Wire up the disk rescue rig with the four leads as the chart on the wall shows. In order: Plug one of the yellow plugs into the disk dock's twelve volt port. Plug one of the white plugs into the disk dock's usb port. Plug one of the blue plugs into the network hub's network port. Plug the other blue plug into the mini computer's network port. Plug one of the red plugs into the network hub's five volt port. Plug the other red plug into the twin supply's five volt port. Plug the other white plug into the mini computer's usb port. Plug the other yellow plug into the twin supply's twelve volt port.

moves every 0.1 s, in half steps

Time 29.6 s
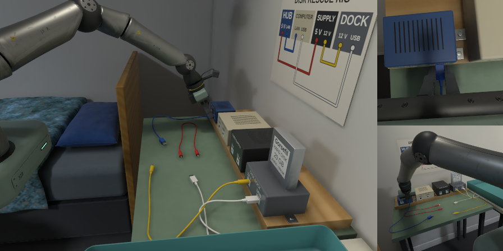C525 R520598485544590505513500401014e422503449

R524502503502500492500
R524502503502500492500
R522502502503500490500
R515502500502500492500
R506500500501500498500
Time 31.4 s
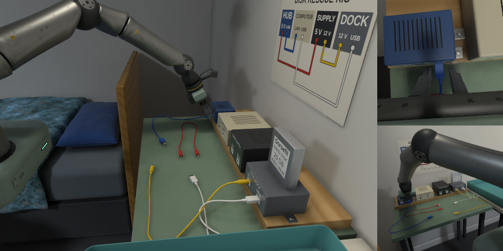C525 R519596485546589506512500401031e419500449

R455460476500520500500e446468515
R439474466499536502500
R431486463499546502500
R433492460499554502500
R437496459499556502500
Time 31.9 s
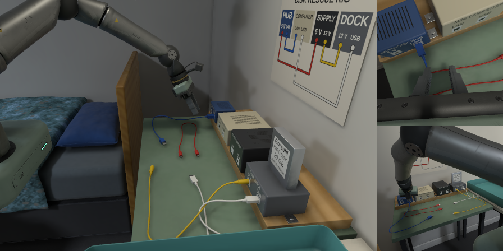C525 R505590477545589493483501401031e402495455

R439498459499558502500
R441502460499558502500
R441504460499558502500
R439506459500556500500
R438512457500554500500
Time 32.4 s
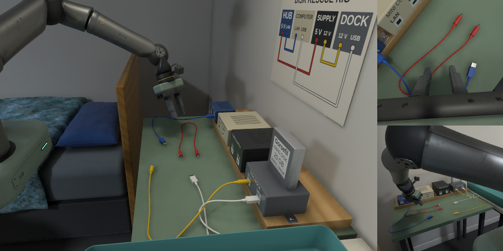C525 R487590464532590470431501428031e389499460

R438520457499550502500e467520513
R443526460499542502500
R455530470499528502500
R472528481500514500500
R486524492
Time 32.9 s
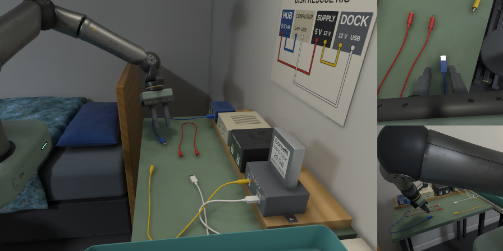C525 R473597455520590462411500454031e382503462

R494516498
R499508498
hold
hold
hold
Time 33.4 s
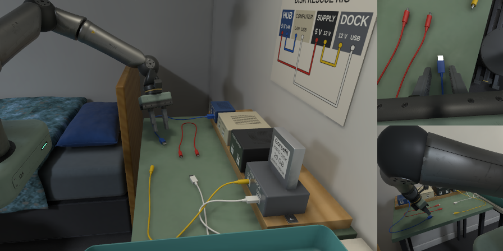C525 R473599455520590461411500454031e382504462

R504516493500502500500
R506530487
R503538488500502500500
R502538494
R501530498
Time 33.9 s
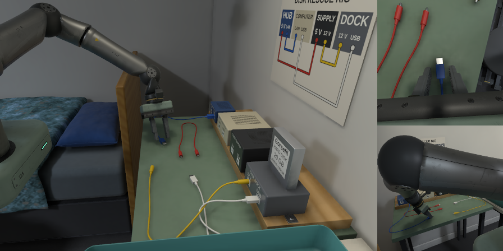C525 R474607453520590461410500456031e385508464

R500520500
hold
hold
R500500500500500500468
hold
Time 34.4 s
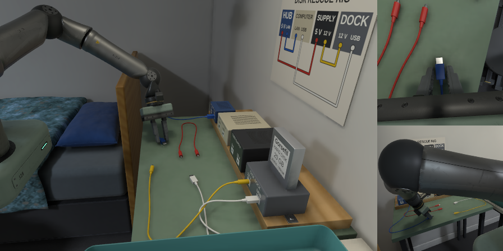C525 R474609453520590461410500456023e385510464

hold
hold
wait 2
R502478501500496500500
R508454500500490500500
R520442504500476500500e493460488
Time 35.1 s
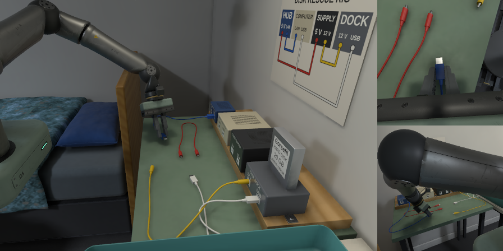C525 R475603453522590462413500450014e385506463

R533446508500460500500e501456484
R547456510500448500500e514452479
R555470510500444500500
R559484513500442500500
R559490513500440500500
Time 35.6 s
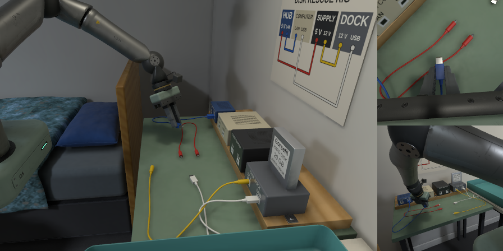C525 R489594456537590477448500414014e390494457

R561494512500438500500
R561498513500440500500
R564504515500442500500
R566508515502444501500
R565514513502454501500
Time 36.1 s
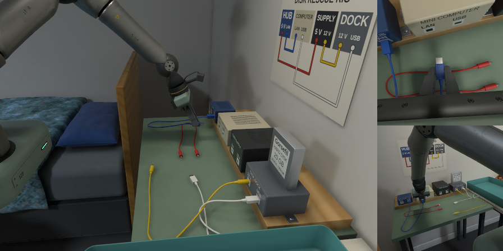C525 R506595460543590500500500400014e411484444

R560520509502466499500
R547518510501482498500
R534510506500494500500
R519506506
R513502500
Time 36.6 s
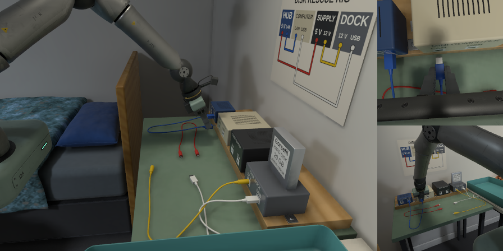C525 R516598462543590505513500401014e424487438

R504500499
hold
hold
R506500500
R513500500
R515502500
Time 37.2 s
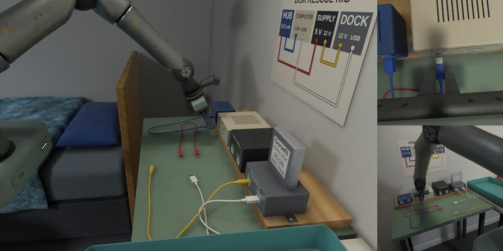C525 R518598462543590505512500401014e425488438

R514500502
R518498503
R523500500
R527500502
R527502502501500498500
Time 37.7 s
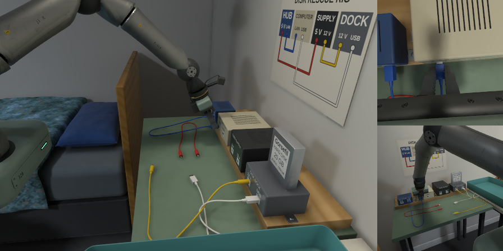C525 R522598462542590505512500401014e428491438

R528502504502500494500
R524502503
R524502503500500492500
R522502502501500490500
R514502502502500492500
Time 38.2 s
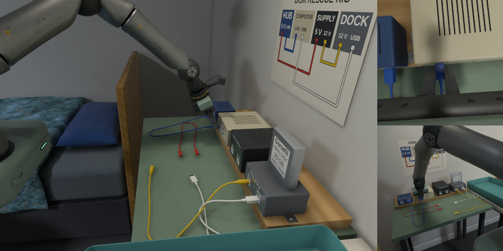C525 R522598462544590505512499401014e428491438

R506502500503500497500
R500500500500500500500
R498500499
R496500499500500500500
hold
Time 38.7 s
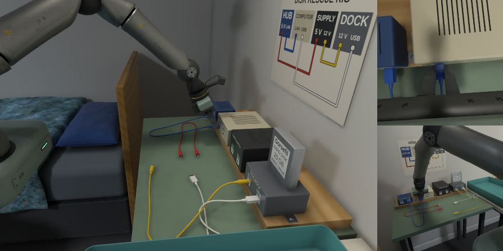C525 R522598462544590505512500401014e428491438

hold
R496500499499500502513
hold
R496500499500500500500
hold
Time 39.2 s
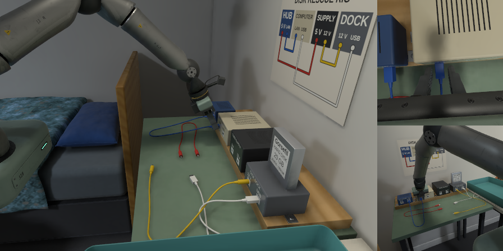C525 R522598462544590506512500401027e428490438

hold
hold
R495482496500502500500
R490464491500506500500
R482462482500522500500
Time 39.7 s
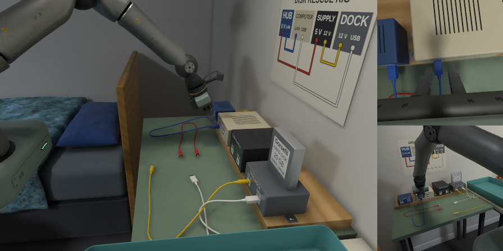C525 R520593460544590504508500400027e425488438

R474474474500542500500
R471484471500552500500
R474490467499558498500e446534555
R478494467499560498500e453546553
R480498469498560499500
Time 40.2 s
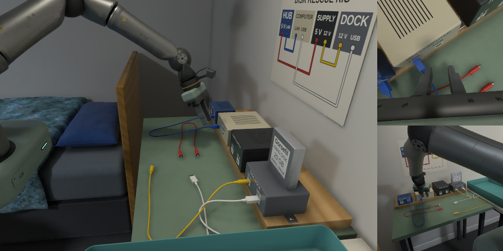C525 R514590453542589484463501407027e412493449

R482500468498560499500
R482500468498560499500
R482502468498562499500
R482506468499560498500
R481510465499560498500
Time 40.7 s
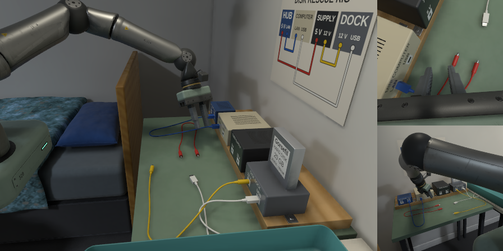C525 R509590443525589461415500447027e410505456

R481512463498558499500
R485520466498552501500
R486526471500544500500
R487530480500528500500
R491528487500512500500
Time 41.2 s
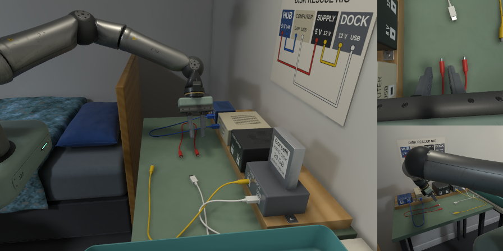C525 R505596435508588454401500483027e415513456

R495522494500504500500
R499512498
R501506498
R500502500
hold
hold
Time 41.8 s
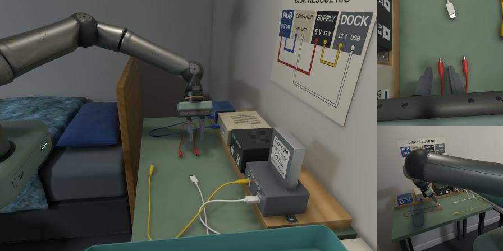C525 R504599435508588454401500484027e416515456

R500514494e501510502
R501530488500498500500e503518503
R501538488e505526504
R502536494e506522502
R500530500
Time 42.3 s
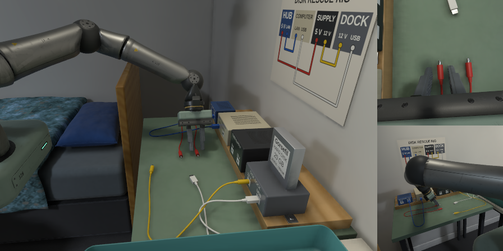C525 R505606433508588453401500483027e417519457

R499520502
R500510500
hold
hold
R498500499500500500472
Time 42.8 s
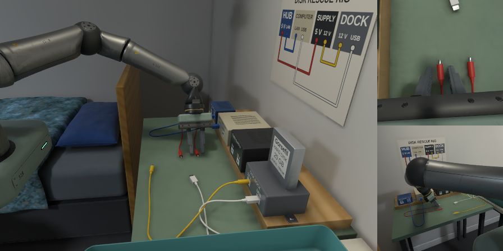C525 R505609433508588454401500483025e417521457

hold
hold
hold
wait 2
R501476504500496500500
R501452511500492500500
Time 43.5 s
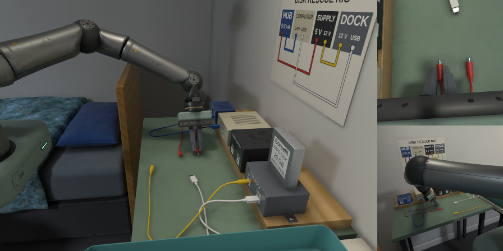C525 R505605433509588454402500481010e417519457

R502438528500480500500
R506438545500466500500
R505448560500456500500
R507462569500450500500
R506474573500446500500
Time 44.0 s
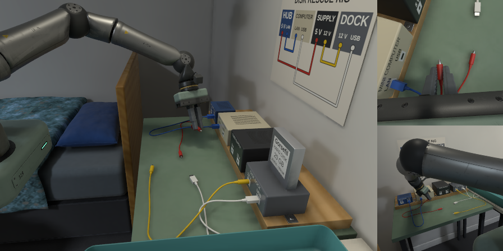C525 R506592448525588460415500447010e409508458

R503482574500446500500e469480506
R503488574500446500500
R504494572500444500500
R502496571500444500500
R502498573501444498500
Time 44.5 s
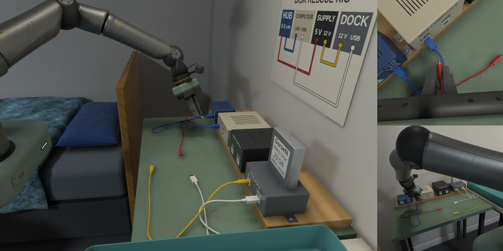C525 R506589468542588478454500411010e403502457

R505500574502444499500
R505504574502446501500
R506508579500448500500
R505516583500452500500
R509526576502460501500
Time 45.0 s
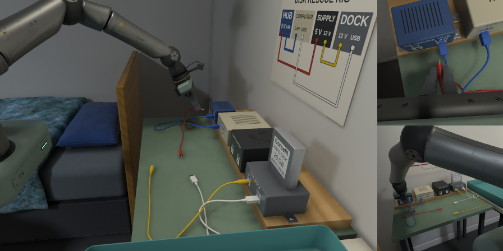C525 R508592490547588500501500400010e407498455

R515534563502468501500
R521530544500482500500
R523520521
R519510508
R514502502
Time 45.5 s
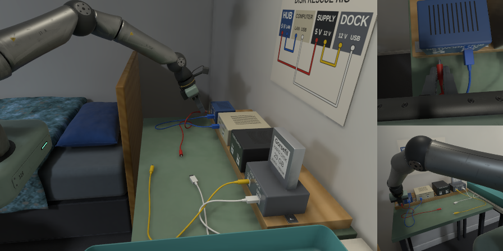C525 R513598498547588506512500401010e414506454

hold
hold
hold
hold
hold
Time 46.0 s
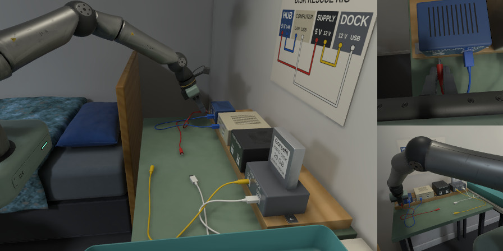C525 R513598498547588506512500401010e415506454

hold
hold
hold
hold
hold
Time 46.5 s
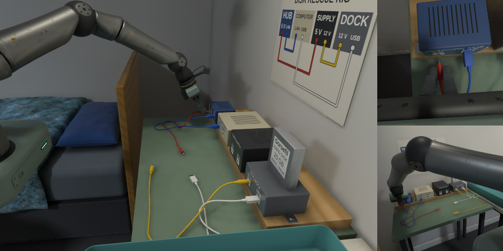C525 R513598498547588506512500401010e415506454

R508500502
R513500504
R514500502
R512498501
R514500502
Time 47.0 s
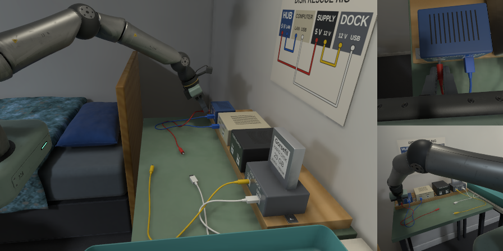C525 R516597498547588505512500401010e417508454

R518500503
R522500502
R526500503
R528502504502498494500
R524502503502498492500
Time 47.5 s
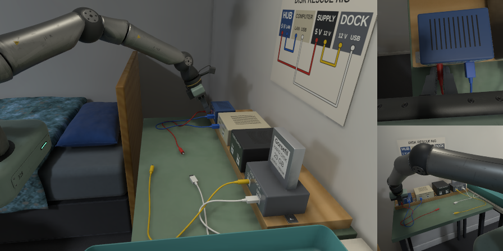C525 R518598499545589505512499401010e420511453

R522500504503500490500
R522500504503500488500
R514500502502500492500
R506500502503500497500
R502500501502500499500
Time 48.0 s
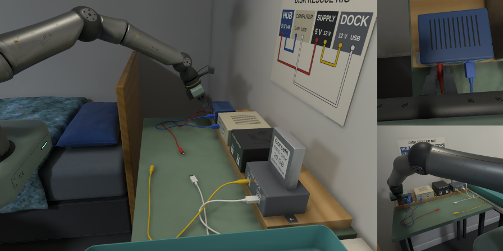C525 R518598499547588506512500401010e419510453

R498500499502500501500
hold
R498500499
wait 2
R498500499498500501518
hold
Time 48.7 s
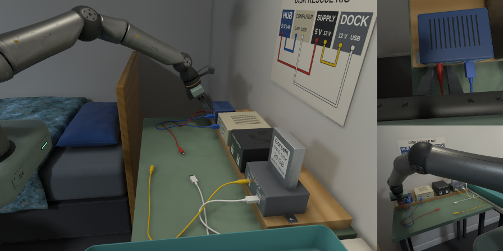C525 R518598499547588506512500401028e419510453

R498500501500500500500
hold
hold
hold
R495480490500502500500
R485462479500506500500e473464500
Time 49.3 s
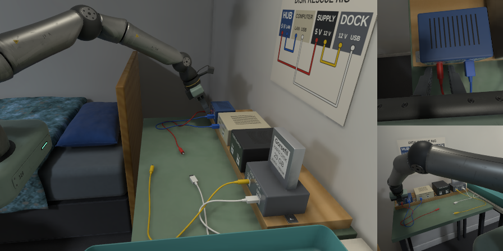C525 R517596498547588506512500401028e418508453

R472462459500518500500
R464474437499530502500
R461484426499542504500
R464492425499548504500
R467498428499552502500
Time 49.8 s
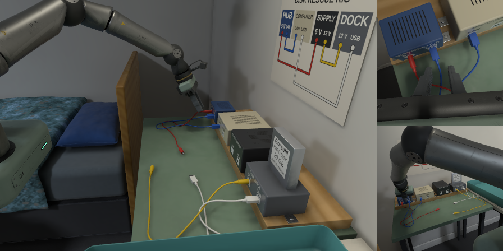C525 R508590482545589492482500402028e406499455

R469498428501554502500
R470500431501554502500
R472502431501554504500
R472504431501554504500
R475504430501554502500e493514508
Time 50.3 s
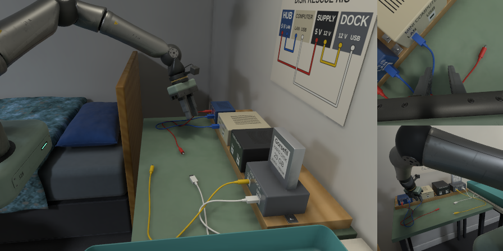C525 R500590462533590473436500424028e401500457

R473508428499552502500
R469512427501550502500
R470518425501546502500
R473524430502538501500
R480530448500524500500
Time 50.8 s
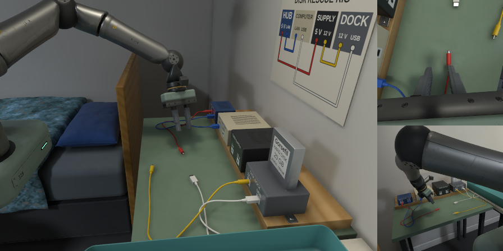C525 R493594442517591463409500459028e401501458

R487528467500512500500
R492522485
R498514493
R500508500
R500504500
